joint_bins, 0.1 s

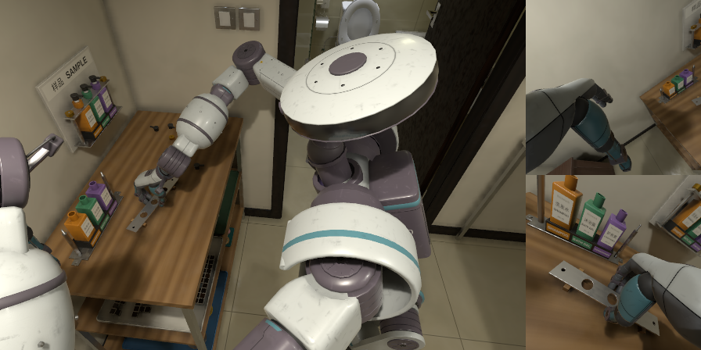R joints 117 50 -117 116 36 -65 96, 706 -191 846, 3 -1 -100, 99 -15 3, 38, tips 21 27 153, 34 86 154, 9 86 154. L joints 100 56 -29 121 73 -114 46, 608 307 1306, 0 0 -100, -100 0 0, 119, tips 21 14 152, 30 -130 154, 6 -130 154. Torso joints 452. Base. Camera 157 497 1761, 14 -70 -70, -98 -20 1

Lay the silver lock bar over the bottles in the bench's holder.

128 128 128 128 128 128 128 48 128 129 128 128 128 128 128 128 128 128 128 128 128 128 128 128 255 128 128 128 128 128 128 128 128 128 128 128 128 128
